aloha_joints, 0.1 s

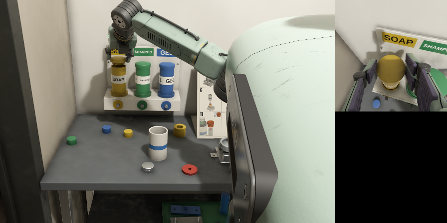R joints -18 106 -78 50 62 -73 -136, 853 528 265, 68 33 -65, 44 -90 0, 55. Torso joints 577. Camera -146 216 518, 90 11 -41, 14 -99 4
[-0.312, 1.858, -1.369, 0.878, 1.078, -1.277, -2.372, 0.46, 0.577]

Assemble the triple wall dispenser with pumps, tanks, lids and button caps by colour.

[-0.300, 1.843, -1.371, 0.904, 1.068, -1.272, -2.355, 0.36, 0.577]
